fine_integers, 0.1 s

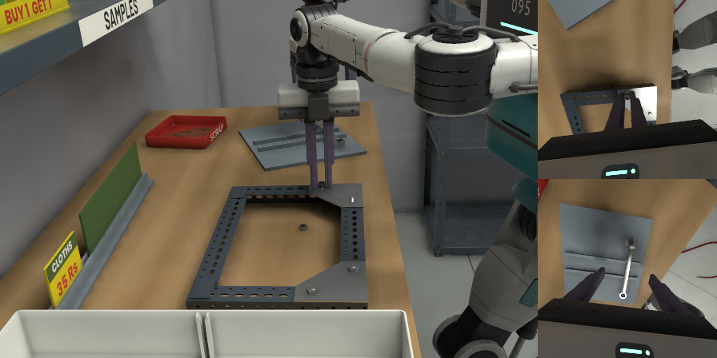R 345 -389 69, -3 0 -100, -100 -7 3, 102. L 443 -76 52, 0 0 -100, -97 25 0, 12. Base. Camera 677 832 478, -14 -90 -41, -98 19 -7
34501,-38895,6856,22851,-21253,-389,10227,44333,-7641,5152,-19248,24815,-1,1232,0,0,0

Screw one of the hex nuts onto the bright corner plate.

34504,-38893,6853,22851,-21251,-389,10227,44340,-7632,5163,-19019,24988,-4,0,2,4,0
